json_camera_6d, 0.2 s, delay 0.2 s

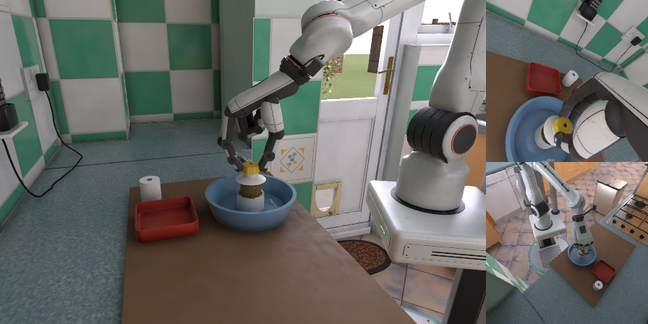R 18 1 687, 1 94 35, -98 -7 20, 26, tips 22 43 176, 33 91 177, 8 91 176, -14 60 80, -31 59 72. Base. Camera 375, 0 -93 -36
{"arm": {"position": [0.018, 0.001, 0.687], "rotation": [-0.211, 0.340, -0.917, -0.977, -0.067, 0.200], "gripper": 0.026, "thumb": [0.022, 0.043, 0.176], "index": [0.033, 0.091, 0.177], "middle": [0.008, 0.091, 0.176], "ring": [-0.014, 0.060, 0.080], "little": [-0.031, 0.059, 0.072]}, "base": [0.000, 0.000, 0.000]}

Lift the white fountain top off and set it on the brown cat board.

{"arm": {"position": [0.016, -0.006, 0.685], "rotation": [0.121, 0.339, -0.933, -0.993, 0.036, -0.116], "gripper": 0.011, "thumb": [0.024, 0.076, 0.164], "index": [0.031, 0.077, 0.172], "middle": [0.008, 0.078, 0.171], "ring": [-0.014, 0.060, 0.079], "little": [-0.030, 0.059, 0.072]}, "base": [0.000, 0.000, 0.000]}
